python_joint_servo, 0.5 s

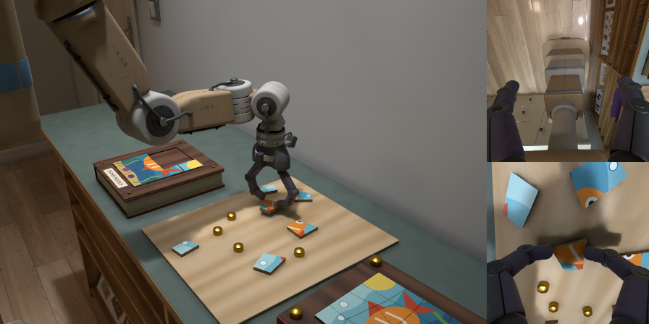R joints -2 19 83 74 57 -95 25, -18 -648 22, 0 0 -100, -97 -25 0, 36, tips 0 -26 130, 0 26 131. L joints 116 -15 -94 91 -79 24 -73, 282 -31 330, 0 0 -100, 0 -100 0, 126, tips 0 75 146, 0 -74 147. Torso joints 663. Base. Camera -726 -132 551, 76 -48 -44, -55 -84 -3
right.servo_j([-0.037, 0.334, 1.450, 1.292, 0.992, -1.661, 0.443])
right.gripper.move(0.036)
right.move_thumb(0.000, -0.026, 0.130)
right.move_index(0.000, 0.026, 0.131)
left.servo_j([2.016, -0.255, -1.639, 1.585, -1.376, 0.426, -1.274])
left.gripper.move(0.126)
left.move_thumb(0.000, 0.075, 0.146)
left.move_index(0.000, -0.074, 0.147)
torso.move(0.663)
base.move(0.000, 0.000, 0.000)

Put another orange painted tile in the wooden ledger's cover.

right.servo_j([-0.088, 0.335, 1.399, 1.341, 1.021, -1.739, 0.467])
right.gripper.move(0.020)
right.move_thumb(0.000, -0.017, 0.127)
right.move_index(0.000, 0.013, 0.125)
